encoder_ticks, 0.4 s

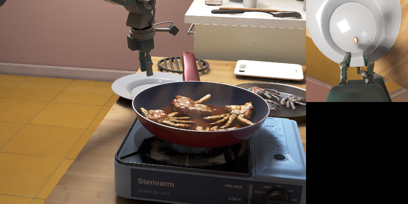R joints -65 63 47 0 61 21, 327 652 86, 6 13 -99, 69 -72 -5, 30. Camera 741 -532 477, -29 88 -36, 95 32 1
1311,2770,2585,2047,2744,2288,30

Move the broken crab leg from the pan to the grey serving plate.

1311,2741,2615,2047,2746,2288,30
